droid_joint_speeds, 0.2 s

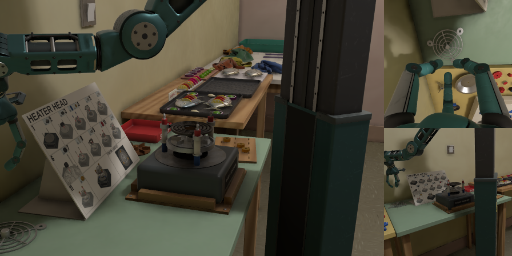R joints 3 41 50 -38 -76 -108, 616 -97 170, 0 0 -100, -33 95 0, 25, tips 0 -21 152, 18 11 152, -18 10 152. Torso joints 831. Base. Camera 591 834 517, -39 -87 -30, -92 40 1

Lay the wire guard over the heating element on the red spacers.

[0.00, 0.01, -0.05, 0.00, 0.03, 0.02, 0.83, 0.000, 0.000, 0.000, 0.000, 0.000, 0.000, 0.000, 0.000, 0.000, -0.098, 0.000, 0.000, 0.00]
